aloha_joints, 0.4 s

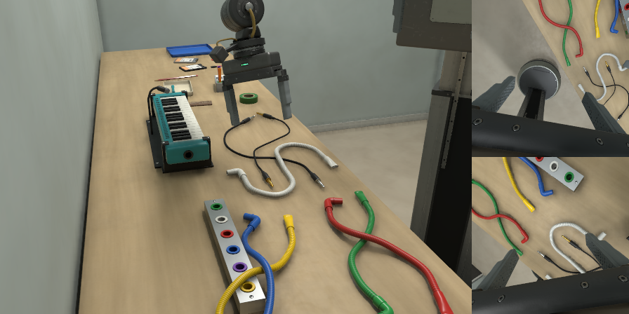R joints 87 59 -84 108 -76 4 138, 516 -338 176, 15 28 -95, 5 -96 -27, 110. L joints 131 -6 -107 90 -67 41 -171, 456 -42 364, 0 0 -100, 0 -100 0, 110. Torso joints 754. Camera 1294 89 512, -76 -48 -43, -52 85 -2
[2.292, -0.110, -1.871, 1.577, -1.171, 0.714, -2.990, 1.00, 1.522, 1.025, -1.466, 1.880, -1.326, 0.062, 2.404, 1.00, 0.754]

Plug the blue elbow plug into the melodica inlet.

[2.295, -0.109, -1.870, 1.576, -1.172, 0.717, -2.991, 1.00, 1.713, 0.943, -1.682, 1.856, -1.341, -0.034, 2.452, 1.00, 0.752]
